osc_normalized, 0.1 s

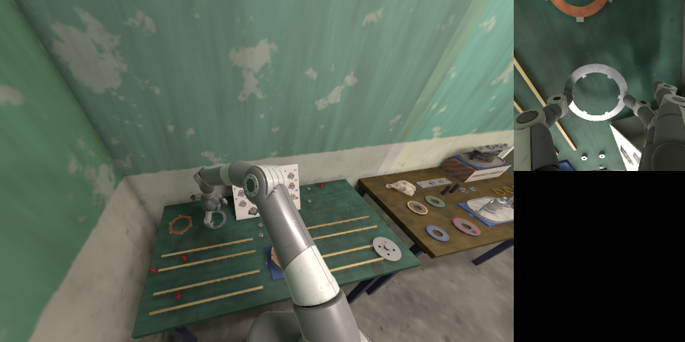R 620 404 67, 2 0 -100, 99 -14 2, 90, tips 0 -60 176, 30 98 175, 0 54 178, -30 100 175. Base. Camera 27 160 864, 78 2 -63, 3 -100 0

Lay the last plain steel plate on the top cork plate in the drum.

[-0.107, -0.080, 0.064, 0.002, 0.012, -0.095, 0.01, 0.000, 0.000, 0.000, 0.000, 0.000, 0.000, 0.000, 0.000, 0.000, 0.000, 0.000, 0.000, 0.000, 0.000, 0.000]
